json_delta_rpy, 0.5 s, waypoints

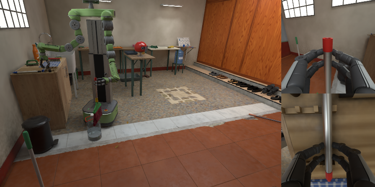R 232 -582 856, 0 0 -100, 40 -92 0, 15, tips 18 -15 146, 18 16 146, -18 16 146, -18 -15 146. L 497 160 786, 71 -71 0, -71 -71 0, 13, tips 18 13 146, 18 -16 145, -18 -15 146, -18 14 146. Base. Camera 2040 807 1347, -92 -9 -39, -11 99 2

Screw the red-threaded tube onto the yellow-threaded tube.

{"right": {"position": {"x": 0.3, "y": 0.3, "z": 11.6}, "grip": 0.00, "thumb": {"thumb_x": 0.0, "thumb_y": 25.2, "thumb_z": -13.8}, "index": {"index_x": 0.0, "index_y": -36.0, "index_z": -20.9}, "middle": {"middle_x": 0.0, "middle_y": -35.1, "middle_z": -20.6}, "ring": {"ring_x": 0.0, "ring_y": 35.6, "ring_z": -21.7}}, "left": {"position": {"x": -0.1, "y": 0.1, "z": 0.5}, "rotation": {"roll": -0.1, "pitch": 0.0, "yaw": 0.0}, "grip": 0.00, "thumb": {"thumb_x": 0.0, "thumb_y": -24.6, "thumb_z": -13.3}, "index": {"index_x": 0.0, "index_y": 35.0, "index_z": -20.0}, "middle": {"middle_x": 0.0, "middle_y": 36.2, "middle_z": -20.7}, "ring": {"ring_x": 0.0, "ring_y": -34.6, "ring_z": -20.5}}, "base": {"forward": -0.2, "left": 0.1, "turn_left": 0.0}}
